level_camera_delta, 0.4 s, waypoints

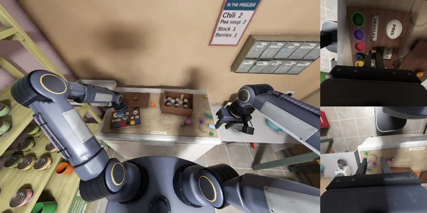R 302 474 234, 0 100 0, -100 0 4, 38. L -260 680 410, 0 100 1, -17 -1 98, 11. Base. Head 2 53. Camera 737, 0 80 60, 100 0 0

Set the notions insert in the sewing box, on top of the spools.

R501500500500500500500 L641418544502513503489
